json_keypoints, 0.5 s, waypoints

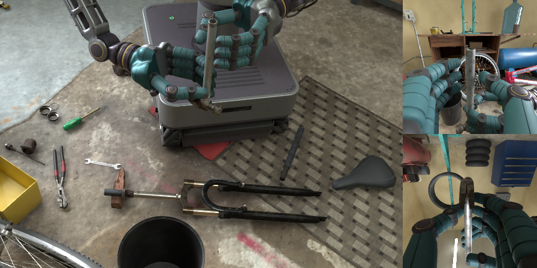R 491 -170 536, 64 77 4, -77 64 -1, 16, tips 0 -29 231, 37 16 234, 0 16 234, -37 16 235. L 495 -158 688, 56 -83 0, -83 -56 -1, 43, tips 0 37 232, 37 -35 235, 0 -34 235, -37 -35 234. Camera 1372 -420 1402, -62 18 -76, 20 98 7
{"right": {"points": [414.6, -261.9, 531.8, 505.2, -181.3, 536.2, 477.3, -158.0, 535.9], "thumb": [0.0, -28.7, 231.2], "index": [36.8, 15.7, 234.1], "middle": [0.0, 15.9, 234.2], "ring": [-36.8, 15.9, 234.5]}, "left": {"points": [428.0, -58.6, 688.8, 468.8, -175.8, 688.0, 521.1, -140.6, 688.8], "thumb": [0.0, 36.9, 231.8], "index": [36.8, -35.0, 234.8], "middle": [0.0, -34.4, 234.8], "ring": [-36.8, -34.7, 234.4]}}

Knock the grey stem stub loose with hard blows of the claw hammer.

{"right": {"points": [415.0, -261.4, 532.8, 499.8, -176.0, 537.7, 483.4, -162.3, 537.4], "thumb": [0.0, -10.6, 224.3], "index": [36.9, 6.7, 230.6], "middle": [0.0, 6.5, 230.5], "ring": [-36.9, 5.3, 230.6]}, "left": {"points": [391.3, -4.6, 688.9, 425.4, -126.2, 688.0, 491.2, -81.9, 689.0], "thumb": [0.0, 44.9, 231.8], "index": [36.9, -43.0, 234.8], "middle": [0.0, -42.4, 234.8], "ring": [-36.9, -42.7, 234.4]}}
